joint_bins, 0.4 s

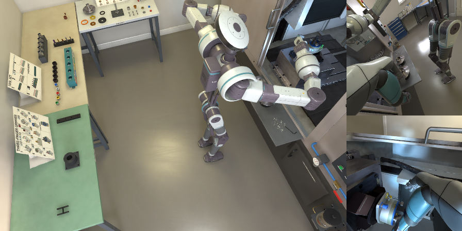R joints 86 26 -86 99 33 -34 -20, 782 152 355, 89 9 -45, -10 100 1, 119, tips 22 -13 152, 30 129 154, 6 130 155. L joints 112 98 -121 122 115 -63 -73, 369 419 201, 2 1 -100, -6 100 1, 19, tips 22 -31 153, 23 -85 155, 9 -55 93. Torso joints 571. Base. Camera -615 -1071 1805, 11 52 -84, 96 -28 -5

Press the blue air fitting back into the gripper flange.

128 128 128 128 128 128 128 183 128 128 128 122 128 127 130 67 85 128 128 128 128 128 128 128 41 128 128 128 128 128 128 128 128 128 128 128 128 128
